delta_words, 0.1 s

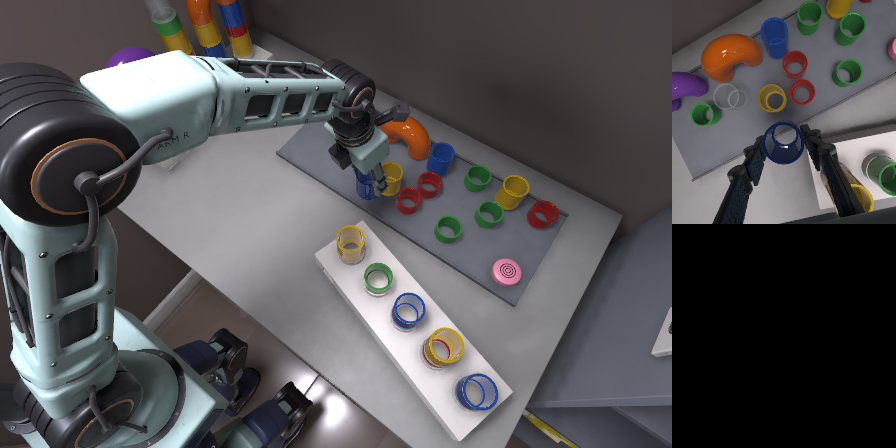R 33 679 428, 15 98 13, 63 0 -77, 54. Base. Camera 827, -4 90 43, 100 5 0

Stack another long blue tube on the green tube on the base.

R right 30 up 11 near 42 cw 6 close 8
